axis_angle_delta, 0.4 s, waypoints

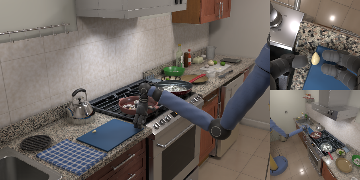R 707 -701 926, 11 -7 -99, 47 88 -1, 26, tips 0 -25 158, 15 23 159, -15 24 160. Base. Camera 868 1058 1780, -7 -94 -32, -100 8 -3

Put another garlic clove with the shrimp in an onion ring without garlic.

position: -0.1 0.0 -0.1; rotation: -0.70 0.32 0.64 0.1; gripper: 1.3; thumb: 0.0 0.7 0.0; index: 0.0 -0.6 0.1; middle: 0.0 -0.8 0.0
base: 0.0 0.0 0.0
